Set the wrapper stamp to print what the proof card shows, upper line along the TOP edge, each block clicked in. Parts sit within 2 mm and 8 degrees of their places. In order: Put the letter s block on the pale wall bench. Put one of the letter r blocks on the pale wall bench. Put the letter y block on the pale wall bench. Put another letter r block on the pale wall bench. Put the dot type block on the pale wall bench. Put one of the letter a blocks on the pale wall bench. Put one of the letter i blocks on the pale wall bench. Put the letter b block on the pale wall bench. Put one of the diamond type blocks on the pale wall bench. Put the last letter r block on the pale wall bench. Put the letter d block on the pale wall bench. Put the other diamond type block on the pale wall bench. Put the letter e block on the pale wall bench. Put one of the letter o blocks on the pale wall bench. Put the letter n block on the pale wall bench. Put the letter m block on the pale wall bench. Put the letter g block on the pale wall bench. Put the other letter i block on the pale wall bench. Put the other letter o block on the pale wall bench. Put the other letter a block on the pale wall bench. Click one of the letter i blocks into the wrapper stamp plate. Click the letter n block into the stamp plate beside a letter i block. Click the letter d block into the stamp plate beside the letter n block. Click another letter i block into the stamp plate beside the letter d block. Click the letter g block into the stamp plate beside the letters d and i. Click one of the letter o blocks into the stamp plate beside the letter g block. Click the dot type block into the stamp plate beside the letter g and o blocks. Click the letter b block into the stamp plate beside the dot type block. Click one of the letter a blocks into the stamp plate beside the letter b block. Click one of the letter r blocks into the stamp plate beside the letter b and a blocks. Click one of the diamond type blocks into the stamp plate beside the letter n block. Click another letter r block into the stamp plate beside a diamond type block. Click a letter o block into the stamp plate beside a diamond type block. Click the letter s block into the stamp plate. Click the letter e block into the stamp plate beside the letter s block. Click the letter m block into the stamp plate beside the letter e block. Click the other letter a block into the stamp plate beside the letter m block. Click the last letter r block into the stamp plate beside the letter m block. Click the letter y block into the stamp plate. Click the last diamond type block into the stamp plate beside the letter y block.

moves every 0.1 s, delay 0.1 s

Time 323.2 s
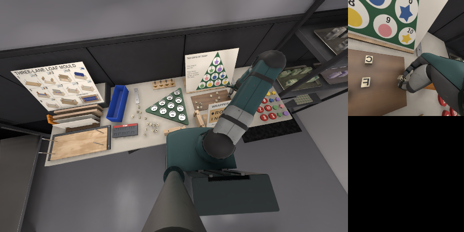C568 R619716386494596474543526586006t516531624i516562626m507543574e588583335 E497568

Rt499504500i500494500
Rt499504500i500495500
Rt499500500i500498500
Rt501504499i501495498
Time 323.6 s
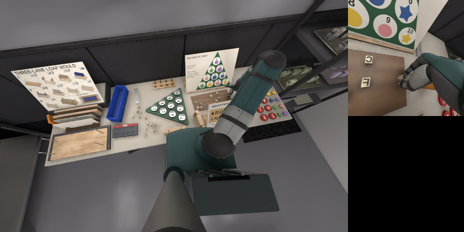C568 R619716386494596474543526586004t515532625i515559626m507543574e588582335 E497568

Rt501508497i501492496m500500497
Rt502511496i502490496
Rm500500497
R500494500t501510497m500500497
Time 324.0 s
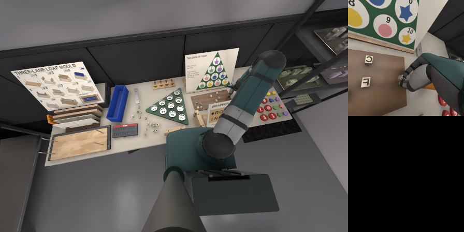C568 R619716386494596474543526586002t515534623i516558625m507543571e588583335 E497568

R500484500i501490497m500500497
R493474498500498499500t501509498m500500497
R481468495500495499500
R467471492500492499500m500500497
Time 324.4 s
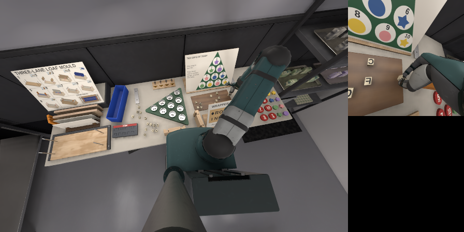C568 R615706385495597474540525588002t515534624i516558625m507544568e584573332 E497568

R455479489499490499500
R449487487499489499500
R447491486499489500500m500500497
R446494485498488500500
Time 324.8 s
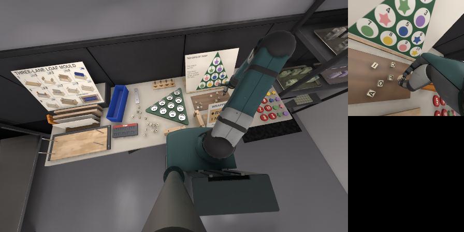C568 R595699379501596474526525593002t515534624i516558625m507544565e574562330 E497568

R445496485498488500500
R445497484499488500500m500501499
R445498483499488500500
R445499483499488501500
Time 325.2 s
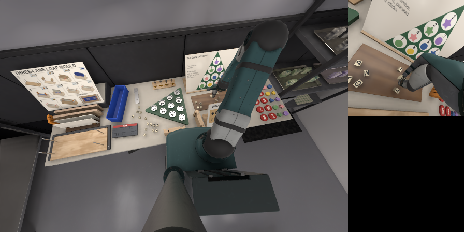C568 R570697371508596473506527596002t515534624i516559625m507545563e562556330 E497568

R444500483499487501500
R445500482499487501500
R445500481499486501500
R445501480499486501500
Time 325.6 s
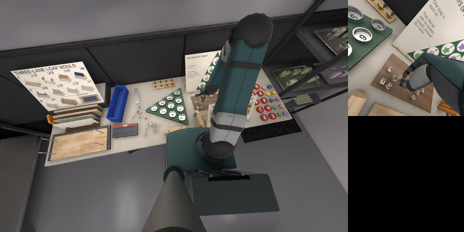C568 R550697363512596474489528595003t515534624i516559625m507545563e549553330 E497568

R445502479499485501500
R445502478499485501500
R445502477500485501500
R445502476500484501500
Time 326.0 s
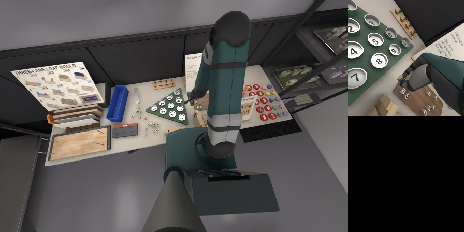C568 R528698353518596477467528590003t515534624i516559625m507545563e534552329 E497568

R446502475499484501500
R446503474500483501500
R446503472500483501500
R447503471500483501500
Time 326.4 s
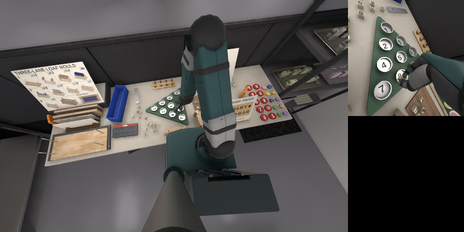C568 R504699341523596482443528577003t515534624i516559625m507545563e518552324 E497568

R448503469500483502500
R449503468500484502500
R449503467500484502500
R450504466500483502500
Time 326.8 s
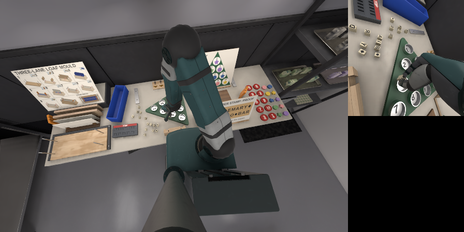C568 R484700328525596489425527560003t515534624i516559625m507545563e502554316 E497568

R451504464501484503500
R453504462501484503500
R454505461500485503500
R455506460500485503500
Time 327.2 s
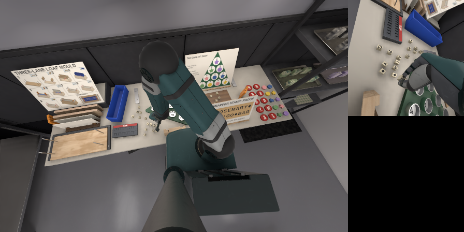C568 R465702313523597496412523541003t515534624i516559625m507545563e489556304 E497568

R458506458501485504500
R460508457501486505500
R462510456501486505500
R468513459501488505500
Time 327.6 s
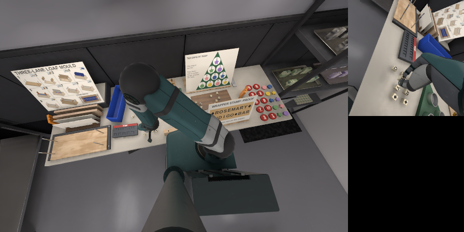C568 R451705298519598501404518523003t515534624i516559625m507545563e479561291 E497568

R475517466500490504500
R484519476500494503500
R492520487500497502500
R498518495
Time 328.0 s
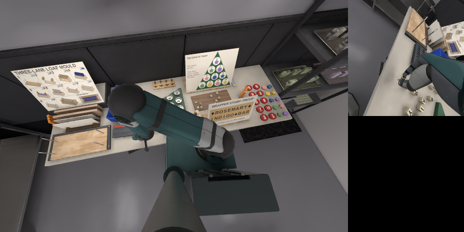C568 R444713288515599504402514513003t515534624i516559625m507545563e471569285 E497568

R500514498
R500510499
R500508499
R500505500
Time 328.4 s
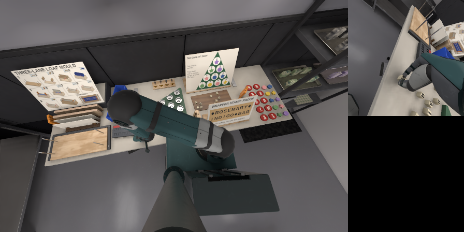C568 R444718287514599503402514513003t515534624i516558625m507545563e468574285 E497568

hold
Rt502510497
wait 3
R500500500
hold
